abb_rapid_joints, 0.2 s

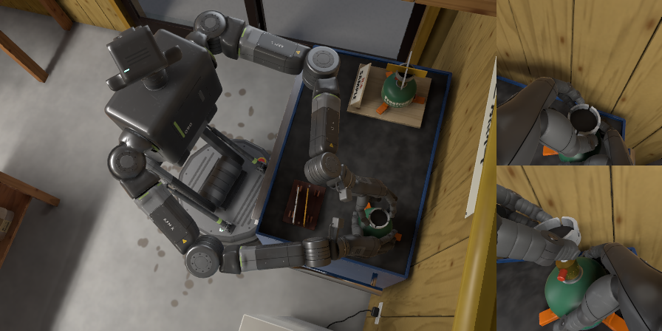R joints 64 22 -63 63 79 -35 41, 660 -9 53, 0 77 -64, 100 2 2, 96, tips 19 -13 122, 21 103 124, 4 102 125, -13 100 122, -27 94 108. L joints 85 11 -80 78 32 -82 129, 654 -7 158, 50 -42 -76, -65 -76 -1, 51, tips 19 -14 125, 24 -80 125, 6 -80 125, -10 -41 57, -22 -40 52. Torso joints 368. Base. Camera 624 -323 1424, -26 21 -94, 86 50 -13
T_ROB_R: MoveAbsJ [64.0,21.6,-62.5,62.8,79.0,-34.6,41.1], vmax, fine, tool0;
T_ROB_R: g_MoveTo 96.0;
T_ROB_R: Set_thumb [18.9,-13.2,122.5];
T_ROB_R: Set_index [21.3,103.0,124.4];
T_ROB_R: Set_middle [3.5,101.6,125.3];
T_ROB_R: Set_ring [-13.0,99.6,121.7];
T_ROB_R: Set_little [-27.4,93.6,107.5];
T_ROB_L: MoveAbsJ [84.6,11.4,-79.9,77.9,31.7,-82.2,128.9], vmax, fine, tool0;
T_ROB_L: g_MoveTo 51.3;
T_ROB_L: Set_thumb [19.2,-13.7,124.9];
T_ROB_L: Set_index [23.7,-80.2,125.2];
T_ROB_L: Set_middle [5.9,-79.7,124.9];
T_ROB_L: Set_ring [-9.5,-40.9,57.5];
T_ROB_L: Set_little [-22.0,-40.4,52.5];
Set_torso [367.5];
Set_base [0.0,0.0,0.0];

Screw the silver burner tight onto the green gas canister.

T_ROB_R: MoveAbsJ [64.7,23.5,-61.7,64.6,79.8,-36.2,41.1], vmax, fine, tool0;
T_ROB_R: g_MoveTo 95.6;
T_ROB_R: Set_thumb [17.9,-14.2,122.5];
T_ROB_R: Set_index [21.3,104.0,124.3];
T_ROB_R: Set_middle [3.5,105.6,125.3];
T_ROB_R: Set_ring [-13.0,103.6,121.7];
T_ROB_R: Set_little [-27.4,97.6,105.5];
T_ROB_L: MoveAbsJ [85.8,12.5,-78.6,80.3,33.0,-84.2,128.2], vmax, fine, tool0;
T_ROB_L: g_MoveTo 55.8;
T_ROB_L: Set_thumb [19.2,-10.7,124.9];
T_ROB_L: Set_index [23.7,-83.2,125.2];
T_ROB_L: Set_middle [5.9,-82.7,124.9];
T_ROB_L: Set_ring [-9.7,-41.5,57.6];
T_ROB_L: Set_little [-21.1,-40.5,52.1];
Set_base [-0.1,0.1,0.0];
